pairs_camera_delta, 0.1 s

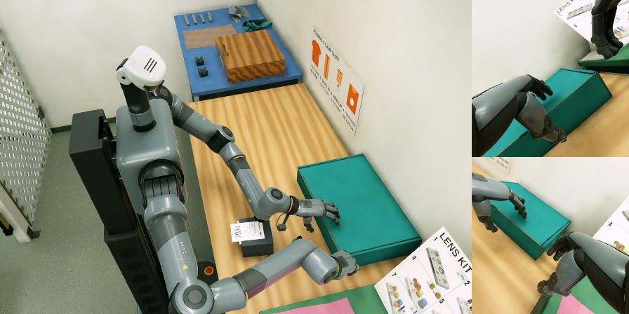R 305 351 1206, -1 58 81, 89 -37 28, 58, tips 16 10 124, 27 84 125, 6 84 125, -16 84 121. L 307 237 1355, 49 63 60, -87 39 31, 78, tips 17 1 124, 28 -94 125, 6 -94 125, -17 -94 121. Base. Camera 1214, -6 -72 -69

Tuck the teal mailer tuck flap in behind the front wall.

R: position x=+0 y=+0 z=+0 grip=+1 thumb thumb_x=+0 thumb_y=+0 thumb_z=+0 index index_x=+0 index_y=-1 index_z=+0 ring ring_x=+0 ring_y=+0 ring_z=+0 | L: position x=-15 y=-20 z=+21 rotation rx=-1.6 ry=-2.7 rz=-1.0 grip=+1 thumb thumb_x=+0 thumb_y=+1 thumb_z=+0 index index_x=+0 index_y=-1 index_z=+0 middle middle_x=+0 middle_y=+0 middle_z=+0 ring ring_x=+0 ring_y=-1 ring_z=+0 | base forward=+0 left=+0 turn_left=+0.0
